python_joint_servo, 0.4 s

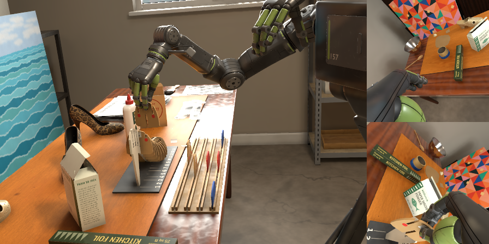R joints 52 29 -17 84 46 -85 -24, 621 -270 283, 17 -12 -98, 80 60 6, 0, tips 15 40 125, 24 53 125, 6 55 125, -10 41 57, -22 41 51. L joints 115 50 -76 114 85 -98 63, 444 184 484, 0 0 -100, -100 0 0, 96, tips 15 12 123, 21 -106 124, 4 -106 125, -13 -107 122, -28 -104 102. Torso joints 456. Base. Camera 967 943 625, -34 -89 -31, -92 38 -8
right.servo_j([0.907, 0.514, -0.300, 1.466, 0.810, -1.487, -0.421])
right.gripper.move(0.000)
right.move_thumb(0.015, 0.040, 0.125)
right.move_index(0.024, 0.053, 0.125)
right.move_middle(0.006, 0.055, 0.125)
right.move_ring(-0.010, 0.041, 0.057)
right.move_little(-0.022, 0.041, 0.051)
left.servo_j([1.999, 0.867, -1.319, 1.987, 1.476, -1.704, 1.096])
left.gripper.move(0.096)
left.move_thumb(0.015, 0.012, 0.123)
left.move_index(0.021, -0.106, 0.124)
left.move_middle(0.004, -0.106, 0.125)
left.move_ring(-0.013, -0.107, 0.122)
left.move_little(-0.028, -0.104, 0.102)
torso.move(0.456)
base.move(0.000, 0.000, 0.000)

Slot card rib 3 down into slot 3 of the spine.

right.servo_j([1.100, 0.524, -0.292, 1.040, 1.089, -1.514, -1.008])
right.move_thumb(0.017, 0.052, 0.120)
right.move_index(0.023, 0.047, 0.123)
right.move_middle(0.006, 0.049, 0.122)
right.move_ring(-0.010, 0.043, 0.056)
right.move_little(-0.021, 0.042, 0.051)
